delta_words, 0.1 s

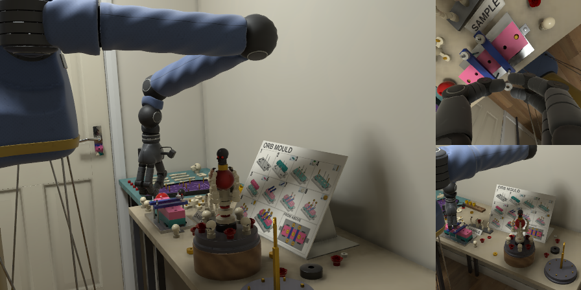R -238 388 1529, -4 100 6, -38 4 -92, 5, tips 0 -17 159, 15 8 159, -15 15 161. Base. Camera 505, -1 15 99, 100 5 0

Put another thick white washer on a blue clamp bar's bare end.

R left 2 down 1 away 1 tipaway 0 close 5t500502498i500500500m500495498 B500500500
